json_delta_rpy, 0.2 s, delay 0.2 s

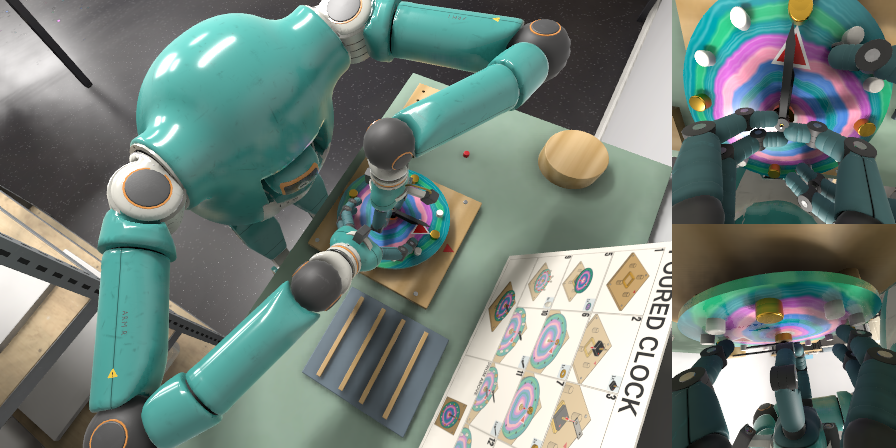R 336 25 914, -13 78 -61, -99 -11 7, 112, tips 0 -65 145, 12 64 147, -12 64 146. L 326 60 902, -1 5 -100, 26 -96 -5, 0, tips 0 9 124, 12 -13 126, -12 -3 128. Base. Camera 531 -219 1594, -35 25 -90, 74 67 -10

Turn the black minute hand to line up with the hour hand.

{"left": {"position": {"x": 0.1, "y": 0.3, "z": 4.2}, "rotation": {"roll": 0.0, "pitch": 0.4, "yaw": -5.5}}}
